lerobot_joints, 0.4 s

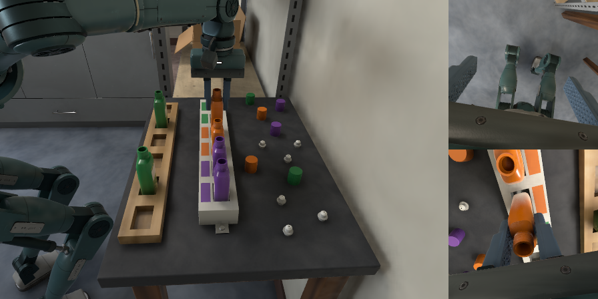R joints -24 116 18 85 -66 85 -44, 423 -506 119, 0 1 -100, -73 68 1, 28. L joints 151 25 -120 87 -38 97 -130, 398 124 319, 0 0 -100, 0 -100 0, 110. Torso joints 252. Base. Camera 16 -906 420, 59 54 -60, 69 -72 3
{"right_j1.pos": -23.8, "right_j2.pos": 115.6, "right_j3.pos": 18.1, "right_j4.pos": 85.1, "right_j5.pos": -65.7, "right_j6.pos": 84.7, "right_j7.pos": -43.7, "right_grip.pos": 25, "left_j1.pos": 150.8, "left_j2.pos": 24.8, "left_j3.pos": -119.6, "left_j4.pos": 86.7, "left_j5.pos": -37.6, "left_j6.pos": 97.0, "left_j7.pos": -129.7, "left_grip.pos": 100, "t1.pos": 252.4, "forward.pos": 0.0, "left.pos": 0.0, "turn_left.pos": 0.0}

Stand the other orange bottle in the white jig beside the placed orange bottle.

{"right_j1.pos": -26.5, "right_j2.pos": 114.2, "right_j3.pos": 17.0, "right_j4.pos": 86.7, "right_j5.pos": -67.2, "right_j6.pos": 80.6, "right_j7.pos": -43.1, "right_grip.pos": 20, "left_j1.pos": 150.8, "left_j2.pos": 24.9, "left_j3.pos": -119.6, "left_j4.pos": 86.7, "left_j5.pos": -37.6, "left_j6.pos": 97.0, "left_j7.pos": -129.7, "left_grip.pos": 100, "t1.pos": 252.5, "forward.pos": -0.1, "left.pos": 0.1, "turn_left.pos": 0.0}
